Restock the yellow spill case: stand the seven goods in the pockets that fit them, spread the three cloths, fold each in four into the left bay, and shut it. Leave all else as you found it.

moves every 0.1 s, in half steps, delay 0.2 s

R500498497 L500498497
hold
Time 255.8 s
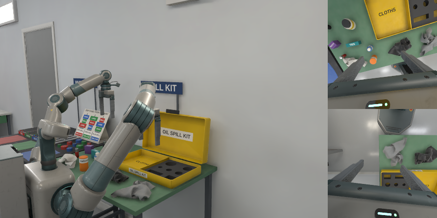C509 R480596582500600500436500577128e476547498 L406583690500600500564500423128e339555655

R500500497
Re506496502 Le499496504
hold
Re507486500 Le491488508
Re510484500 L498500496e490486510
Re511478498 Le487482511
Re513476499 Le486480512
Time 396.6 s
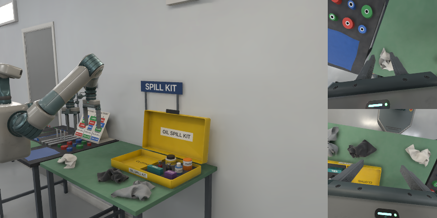C509 R385597675500600500426500567128e408499598 L321622761500600500598500480051e240579763

R489512502500522500495e518526516
R482516504500530500500e509516522
R476520505500538500496
R472522507500542500500
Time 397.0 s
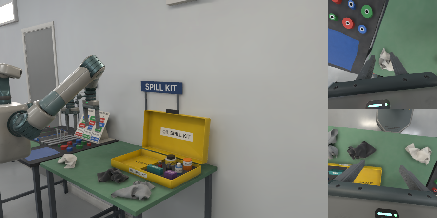C509 R384598675500600500430500571122e410502599 L321622761500600500598500480051e240579763

R471526506500546500496
R472526507500548500500e486500532
R472526507503548500496e495508531
R471526509503548500500
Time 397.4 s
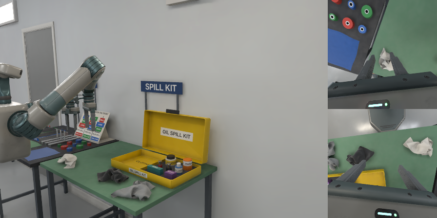C509 R380601677500600499448501585114e408501603 L321621761500600500598500480051e240579763

R471526509502548501496
R472528507500548500500e490506534
R472526507500548500496e497514535
R471528509500548500500
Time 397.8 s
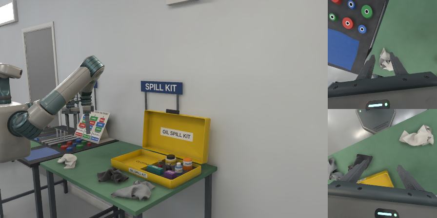C509 R375606679500600500474500596106e406501608 L321621761500600500598500480051e240579763

R471526509502548501496
R472526507502548501500
R471526506502548501496e482502534
R471526506500548500500e478502536
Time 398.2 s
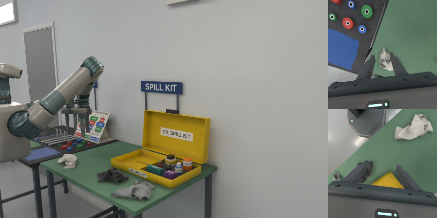C509 R371611680500600500501500600098e404502614 L321621761500600500598500480051e240579763

R472528507500548500496e477502538
R472528507500548500500e483508537
R472526507500548500496e491514536
R472526507502548501500e488512536
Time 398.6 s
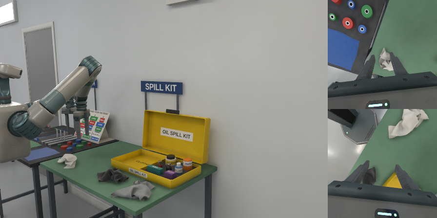C509 R366615682500600500528500596090e400501619 L321622761500600500598500480051e240579763

R472526507502548501496e478504536
R472526507503548500500e470500537
R471528509501548498496e473506540
R470528510500548500500
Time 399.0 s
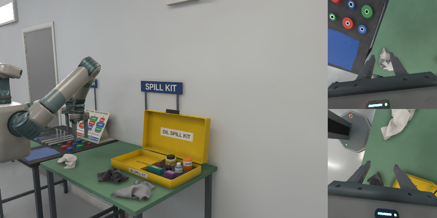C509 R362620684500600500554500584082e397502625 L321621761500600500598500480051e240579763

R473530510500548500496
R473532510502548501500e475512541
R473532510502548501496e480518540
R470532510502548501500e479520542
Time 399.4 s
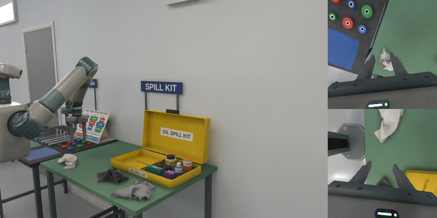C509 R357625686500600500575500566074e392502631 L321622761500600500598500480051e240579763

R470534510500548500497
R470534510500548500500
R470534510500548500496
R470534510502548501500
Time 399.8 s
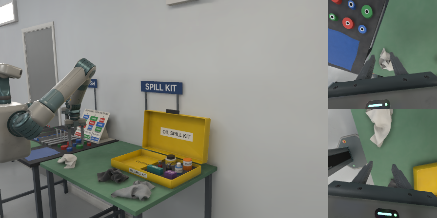C509 R352631688500600500590500543067e387504638 L321622761500600500598500480051e240579763

R472534511503550500496
R472534511501548498500e460516540
R472532511500548500497e472524539
R472534511500548500500e486532537
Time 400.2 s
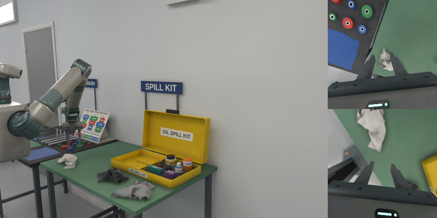C509 R347637690500600500599500517059e379504645 L321622761500600500598500480051e240579763

R472534511502548501496e488534536
R472536511502548501500e491538536
R471534513502548501496e492538534
R470534510500548500500e492540534
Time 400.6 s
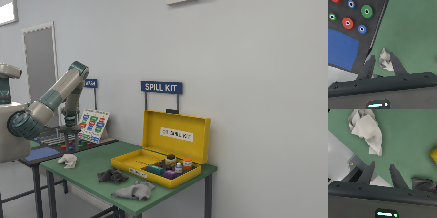C509 R343643693500600500599500489052e375508651 L321622761500600500598500480051e240579763

R470534510500548500496e492540534
R472534511500548500500e493540532
R472534511501548498497e493542532
R472532511501550498500e495544531
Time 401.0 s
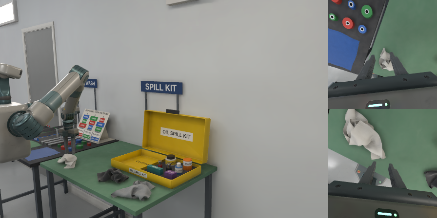C509 R338648695500600500593500462044e373513656 L321622761500600500598500480051e240579763

R470534510500548500497e496544529
R472534511502546501500e499546529
R476534509502542501500e504548525
R481538506502532501500e512554524
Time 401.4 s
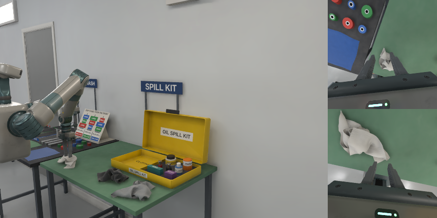C509 R333654698500600500579500438038e371520661 L321622761500600500598500480051e240579763

R486542502500522500500e521562523
R492550501500512500500e525572523
R496556499e532578521
R498556499e535580516
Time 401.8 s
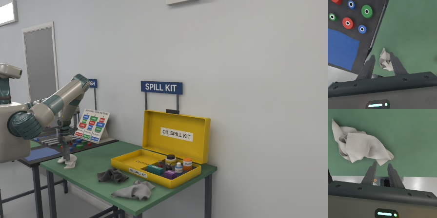C509 R330661699500600500565500424038e372527665 L321622761500600500598500480051e240579763

R500548497503502500500e537576510
R501536498e534564505
R500524497e529548501
R500514497
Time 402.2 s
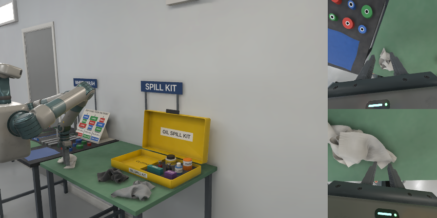C509 R329670700500600500563500422038e377539668 L321622761500600500598500480051e240579763

R500506497500500500500
hold
R500498497500500500497
R500498497500500500496
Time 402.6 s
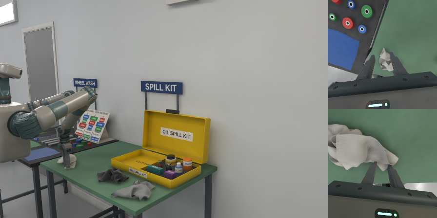C509 R329673700500600500562500422038e380545668 L321621761500600500598500480051e240579763

hold
hold
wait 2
R500498497500500500503
R499496494
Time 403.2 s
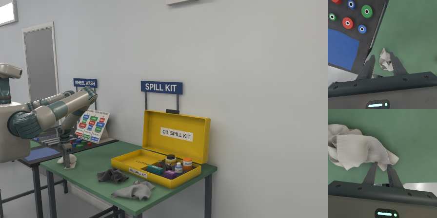C509 R329673700500600500562500422034e380545668 L321622761500600500598500480051e240579763

hold
hold
R501498496
hold
